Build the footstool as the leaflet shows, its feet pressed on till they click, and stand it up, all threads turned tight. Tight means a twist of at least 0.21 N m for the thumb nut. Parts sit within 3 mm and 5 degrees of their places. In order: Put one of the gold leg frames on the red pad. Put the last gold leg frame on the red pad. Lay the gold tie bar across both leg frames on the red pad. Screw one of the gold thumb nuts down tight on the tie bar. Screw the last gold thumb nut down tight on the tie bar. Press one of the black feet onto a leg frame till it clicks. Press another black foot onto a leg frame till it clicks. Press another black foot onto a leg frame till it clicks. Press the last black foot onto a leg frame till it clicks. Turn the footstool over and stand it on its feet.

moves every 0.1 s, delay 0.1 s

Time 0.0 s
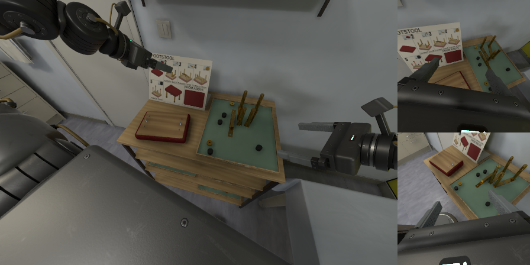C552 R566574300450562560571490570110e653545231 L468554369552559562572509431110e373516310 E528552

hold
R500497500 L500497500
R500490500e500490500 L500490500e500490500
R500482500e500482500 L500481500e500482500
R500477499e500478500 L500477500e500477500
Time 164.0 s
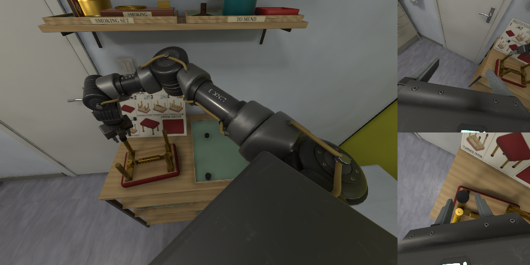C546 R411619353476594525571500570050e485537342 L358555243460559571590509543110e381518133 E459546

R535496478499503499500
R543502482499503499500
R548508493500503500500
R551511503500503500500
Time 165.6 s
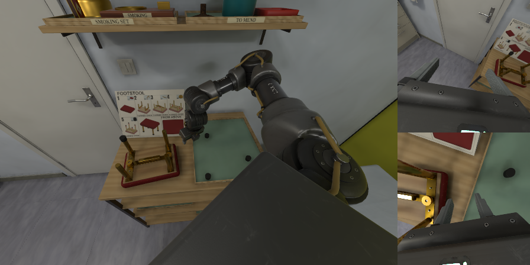C546 R492635364481594527582500557050e552544368 L358556243460559571590509543110e380518133 E459546

R550514521500503500500
R545514524500503500500
R537514531500503500500
R528514538500503500500e529506491
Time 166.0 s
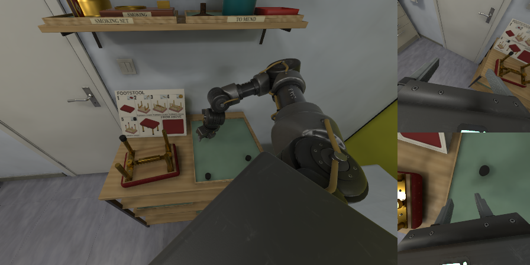C546 R511641373482594528584500554050e576549364 L358555243460559571590509543110e380518133 E459546

R518513539500503500500
R510510536501502500500
R505507526501502500500
R503504517
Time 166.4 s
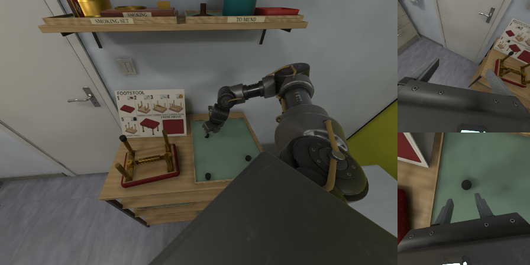C546 R518646388483594529586500551050e584552361 L358555243460559571590509543110e381518133 E459546

hold
R501500502
R500500500
hold
hold
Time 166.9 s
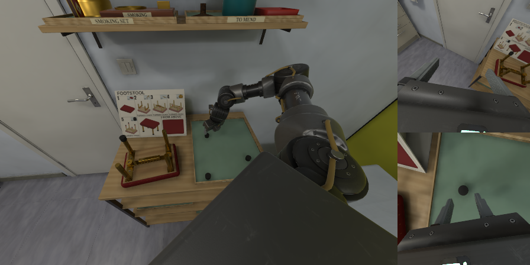C546 R518647391483594529587500550050e584553361 L358555243460559571590509543110e380518133 E459546

R499504501
R498510503
R496518506
R495524508
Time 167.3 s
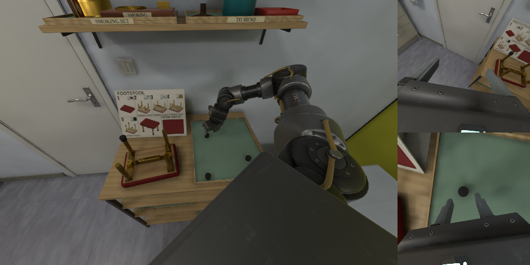C546 R518650392483594529587500550050e583553362 L358555243460559571590509543110e380518133 E459546

R495526508
R496524507
R497517505
R498510503
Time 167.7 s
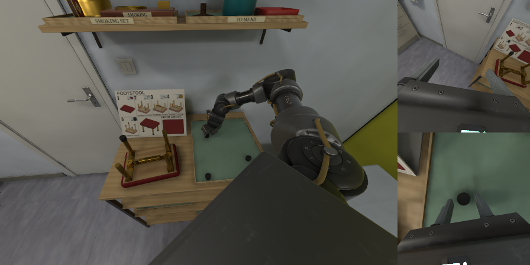C546 R516660395483594529587500550050e578558363 L358555243460559571590509543110e381518133 E459546

R499504502
hold
hold
R500500500500500500460
R500500500500500500460
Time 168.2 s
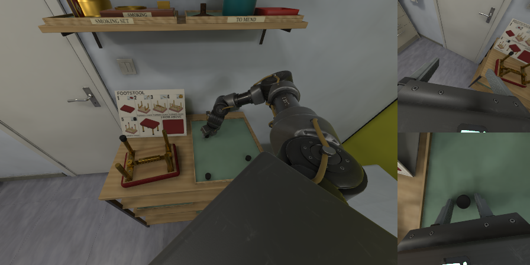C546 R516662396483594529587500550050e577560363 L358555243460559571590509543110e381518133 E459546

R500500499500500500460
R500500499500500500463
hold
hold
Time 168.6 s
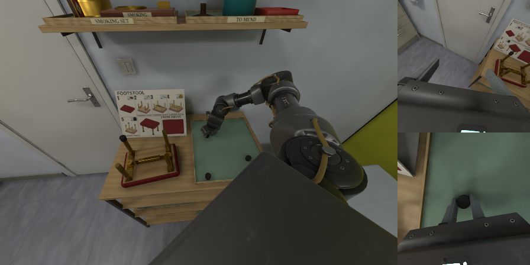C546 R516662396483594529587500550028e576560363 L358555243460559571590509543110e380518133 E459546

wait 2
R500497500
R500493500
R497487499e501490501
R494482497
R486476494
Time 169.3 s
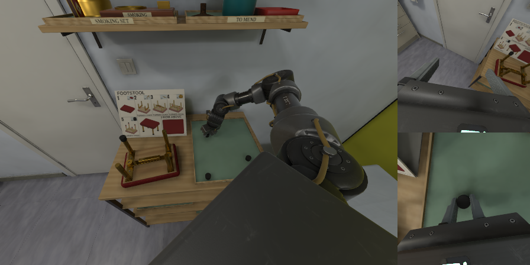C546 R515659395483594529587500550028e577558363 L358555243460559571590509543110e380518133 E459546

R478472490
R469469486500501500500
R463469482
R459469480
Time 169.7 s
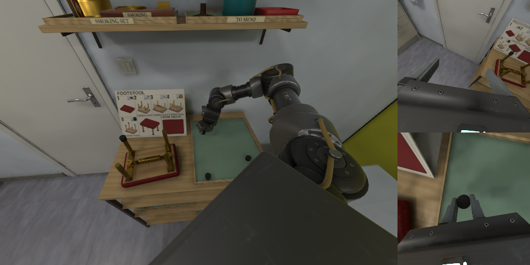C546 R507648392483594529587500550028e573553365 L358555243460559571590509543110e380518133 E459546

R457470480e459481507
R458470480
R458470480
R458470480500501500500
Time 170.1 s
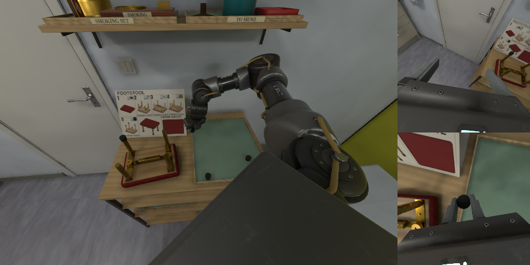C546 R490636384483594530587500549028e558546367 L358555243460559571590509543110e381518133 E459546

R458470479
R458470480e456477495
R458470480e453468490
R462476482e457470488
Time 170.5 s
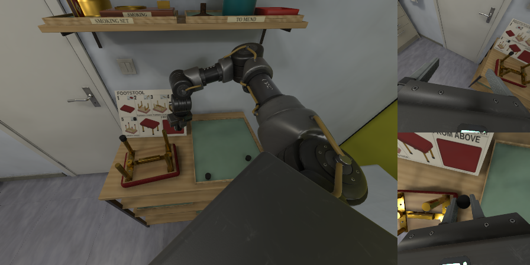C546 R473623375483594530587500549028e540538366 L358555243460559571590509543110e381518133 E459546

R468482484
R476491488
R484497493
R492503497
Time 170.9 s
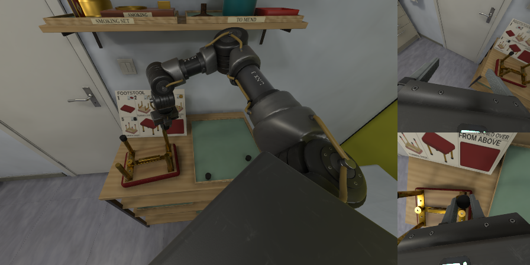C546 R460616369483594530587500549028e526529363 L358555243460559571590509543110e381518133 E459546

R497505499
hold
hold
hold
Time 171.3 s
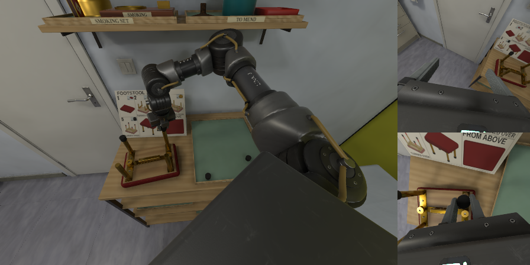C546 R457617368483594530587500549028e523530362 L358555243460559571590509543110e381518133 E459546

R500501500
R500503500
R500505500500501499500
R500505500
